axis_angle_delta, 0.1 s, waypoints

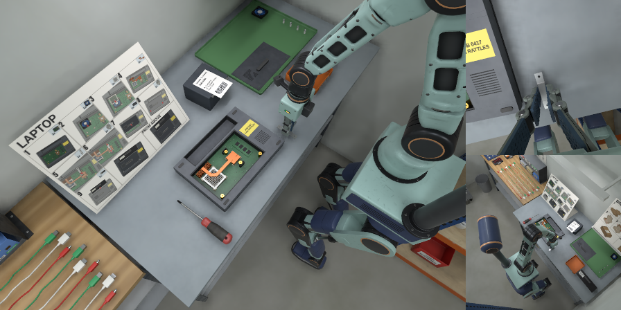R 352 43 29, 0 -1 -100, 0 -100 1, 13. Base. Camera 179 574 884, 27 -36 -89, -79 -61 0

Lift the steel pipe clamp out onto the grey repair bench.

position: 0.0 0.0 -0.2; gripper: 0.0
base: 0.0 -0.1 0.0
